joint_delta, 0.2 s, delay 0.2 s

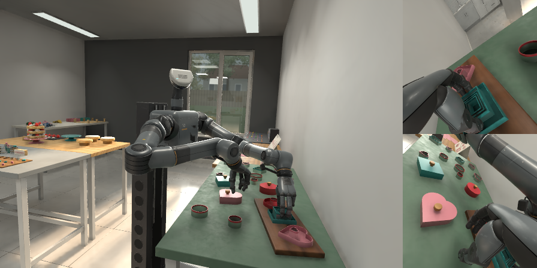R joints 25 71 -32 135 79 -59 -8, 449 -128 111, -1 1 -100, 39 92 0, 43, tips 17 17 123, 26 76 124, 6 77 124, -13 40 67. L joints 65 11 -53 62 68 -58 -18, 644 -137 59, 1 0 -100, -35 94 -1, 58, tips 16 -10 124, 27 -84 125, 6 -84 125, -14 -42 57. Torso joints 669. Base. Camera 691 -1133 481, -39 91 -13, 92 40 5

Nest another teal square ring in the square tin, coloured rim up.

R500500500500500500500499t500500500i500500500m500500500r500500500 L497498498498498505498485t500491500i500504500m500505500r500501501 B500500500
